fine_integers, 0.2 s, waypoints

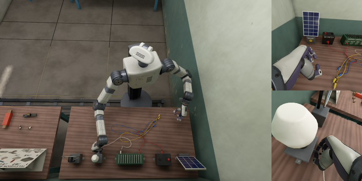R 541 -543 32, 39 13 -91, -30 -92 -26, 1, tips 18 35 106, 19 57 108, 6 46 62, -10 44 55, -22 42 50. L 462 195 179, 3 -62 -78, -100 -4 0, 11, tips 17 -29 106, 18 -65 108, 6 -43 74, -10 -40 66, -22 -39 60. Base. Camera 679 -295 1518, -38 15 -91, 30 95 4
54132,-54349,3171,-28409,5113,-5526,134,1806,3502,10569,1851,5696,10812,639,4574,6186,-988,4390,5491,-2249,4209,5000,46225,19526,17895,18760,-18021,6533,1088,1706,-2858,10626,1774,-6544,10803,631,-4350,7449,-989,-4021,6603,-2165,-3916,5971,0,0,0

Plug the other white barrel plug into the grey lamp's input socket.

54162,-54388,3121,-28394,5079,-5574,1327,1802,2807,10647,1751,6719,10707,641,4375,6905,-988,4189,5882,-2243,4147,5353,46321,19589,17912,18664,-17984,6618,1099,1702,-2793,10626,1740,-6554,10765,620,-4371,7408,-1023,-4030,6622,-2092,-3916,5955,-2,-2,-1
